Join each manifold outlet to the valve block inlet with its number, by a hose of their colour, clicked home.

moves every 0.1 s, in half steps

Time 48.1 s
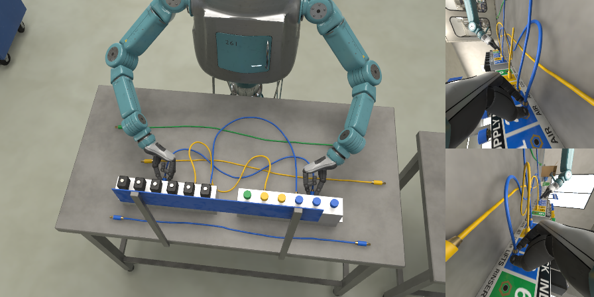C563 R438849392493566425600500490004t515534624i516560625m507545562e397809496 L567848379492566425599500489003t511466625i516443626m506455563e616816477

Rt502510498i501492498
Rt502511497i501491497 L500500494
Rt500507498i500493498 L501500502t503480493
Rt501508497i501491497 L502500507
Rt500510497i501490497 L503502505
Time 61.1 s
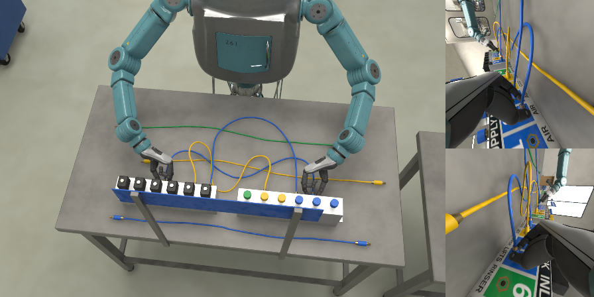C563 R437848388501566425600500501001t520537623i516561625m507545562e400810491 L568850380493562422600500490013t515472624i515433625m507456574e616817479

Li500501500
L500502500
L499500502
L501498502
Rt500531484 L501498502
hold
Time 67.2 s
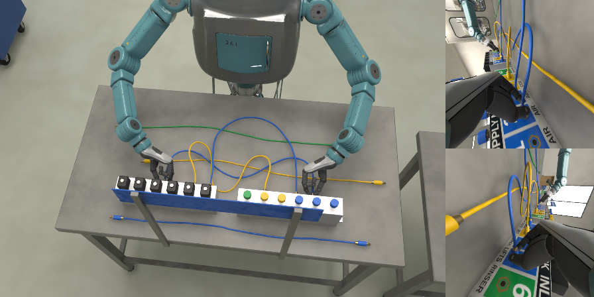C563 R437848389501565424600500500005t520535624i516563626m507545562e399810492 L567849380492562422600500490007t516469624i516439625m506456569e617817480

Rt500497500i500503500 Lt499506500i499493500m500500502
Rt498492500i500506499m500500502 Li499498500m500500502
Rt497492500i500504499m500499507 Lt500499500i500501500m500500502
Rt497495500i500501500m500500507 Lm500500502
Rm500500506 Li500501500m500500502
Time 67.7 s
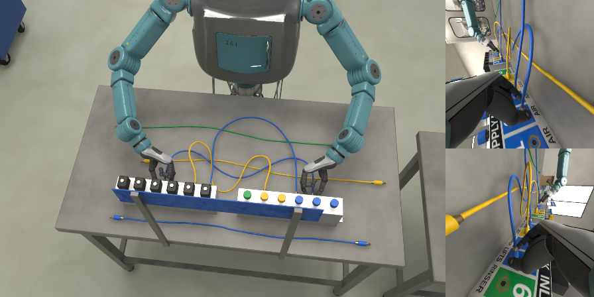C563 R437848389501565424600500500015t517527624i515568625m507544568e399810492 L567850380493562422600500490015t515474624i515432625m506457573e617817480

R499486502500506500500t498499500m500499505 L504486501499494502500
R499466504500518500500 L510460503501486504500
R498456508500528500500m500499503 L519448507500476506500
R494460513500532500500 L527452508500470508500
R493468517500534500500 L533464509500468508500
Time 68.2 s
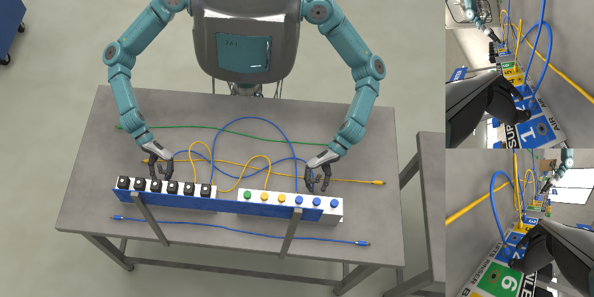C563 R436841390487565425599500483014t515526624i516567625m507543573e395806495 L571841381502562422600504506014t515474624i515432625m506457574e621815483

R493480519500536500500 L537476510498466506500
R491486518500538500500 L541484510498466506500
R488490519500538500500 L543488510499466504500
R489492518500538500500 L543492510499466504500
R489494518500538500500 L541494510499464504500
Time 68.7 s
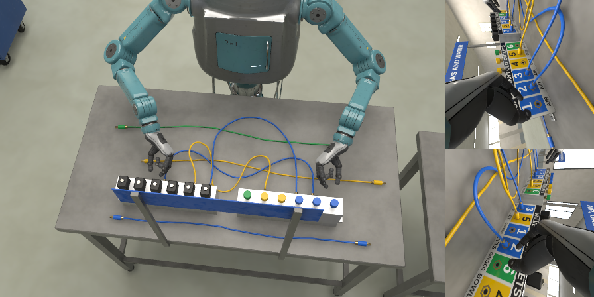C563 R433837396463565434587500451014t515526624i516567625m507543574e395811500 L583836383523562425593509536014t515474624i515432625m506457574e622818491

R489496518500538500500 L541496510499464504500
R489498518500536500500 L543496508499464502500
R489498516499536502500 L543498508499464502500
R487498515499538502500 L543498508500466500500
R489500516500538500500 L541498508500466500500
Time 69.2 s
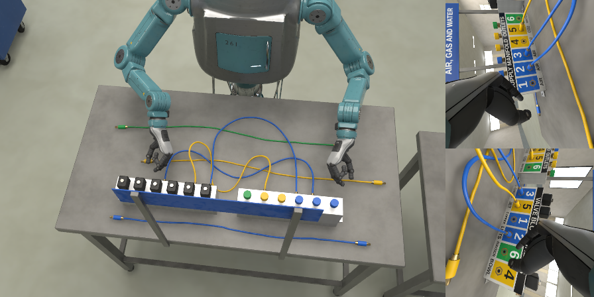C563 R429836401443565450566500425014t515526624i516567625m507543574e402819501 L595835386545563436576511564014t515474624i515432625m506457574e615826496

R489500518500538500500 L541498508502464501500
R489500516499536502500 L540502507502464501500
R489502516499536502500 L540502507502464499500
R489504516500536500500 L540502507503466497500
R490504514500536500500 L540502507503466497500
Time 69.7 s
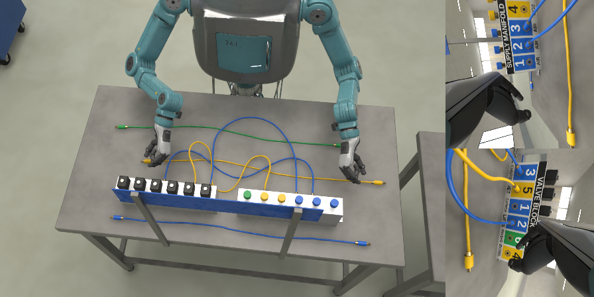C563 R425836406429565472537500407014t515526624i516567625m507543574e411825498 L607836389563564455552509585014t515474624i515432625m506457574e607832495

R488504513499536502500 L540504505504466499500
R488506513499536502500 L540506505504464499500e464512479
R487510515500538500500 L544510506505464497500
R487514517500538500500 L546514507505466497500
R485520516501532502500 L544518506507470498500
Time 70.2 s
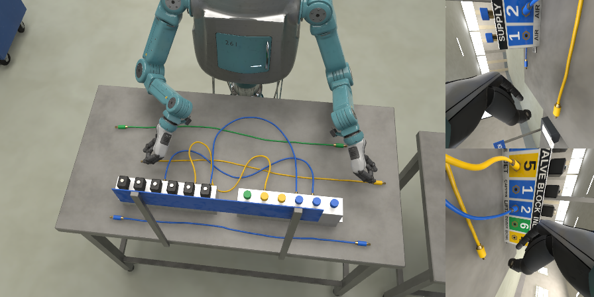C563 R421838411424565497503499400014t515526624i516567625m507543574e420828494 L619838392574564480522505597014t515474624i515432625m506457574e599834490

R487524515501526502500 L538524505509476498500
R491522510500518500500 L528522504507484498500
R494514507500510500500 L516512502502492499500
R497506503 L508506502
hold
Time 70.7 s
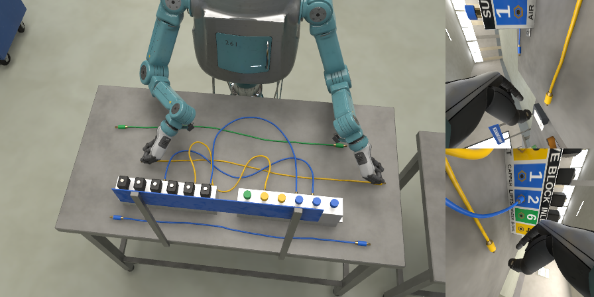C563 R419843414424564509489500401014t515526624i516567625m507543574e423829494 L625842393577564493509501600014t515474624i515432625m506457574e597834487

hold
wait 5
L501498502
hold
hold
hold
